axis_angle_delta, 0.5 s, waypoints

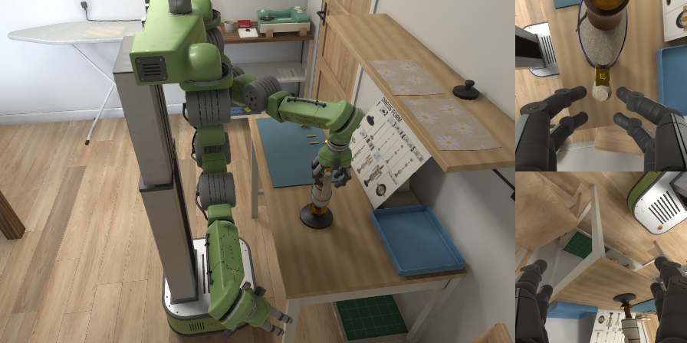R 178 -568 121, 36 37 -86, -64 76 6, 126, tips 18 -74 147, 18 74 147, -18 74 147, -18 -74 147. L 429 -270 289, 3 15 -99, 98 -20 0, 35, tips 19 26 147, 18 -25 146, -18 -25 146, -18 24 146. Base. Camera 85 -1042 1049, 11 74 -67, 99 -15 1

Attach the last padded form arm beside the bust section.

right position: 0.0 0.0 0.0; index: 0.0 0.0 0.0; middle: 0.0 0.0 0.0; ring: 0.0 0.0 0.0
left position: 5.9 2.7 4.8; rotation: -0.21 -0.12 0.97 24.4; gripper: 3.5; thumb: 0.0 0.0 0.0; index: 0.0 0.0 0.0; middle: 0.0 0.0 0.0; ring: 0.0 0.0 0.0
base: 0.0 0.0 0.0
